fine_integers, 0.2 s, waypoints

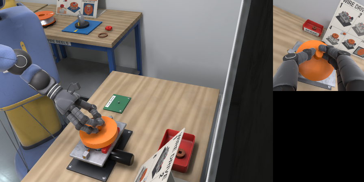R 799 97 149, 69 42 -58, 65 -71 26, 13, tips 0 -20 177, 15 9 175, -15 22 179. Base. Camera 1440 -158 809, -65 45 -61, 61 79 -6
79887,9747,14933,-24584,-11393,-13797,1309,0,-2031,17668,1517,884,17499,-1517,2173,17863,0,0,0

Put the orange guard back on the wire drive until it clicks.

79861,9720,15187,-24574,-11374,-13821,0,0,-1561,17478,1517,1084,17599,-1517,1264,17568,-4,-12,1
